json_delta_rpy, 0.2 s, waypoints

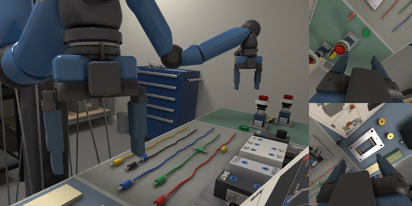R 496 -289 143, 14 -2 -99, -46 -89 -4, 94. L 500 504 170, 8 5 -100, -86 -51 -9, 70. Base. Camera 701 -483 273, -54 82 -21, 83 56 7

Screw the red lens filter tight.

{"right": {"position": {"x": 0.2, "y": -0.2, "z": 0.0}}, "left": {"position": {"x": -29.2, "y": -19.9, "z": -1.4}, "rotation": {"roll": -0.9, "pitch": -4.0, "yaw": 19.5}}}
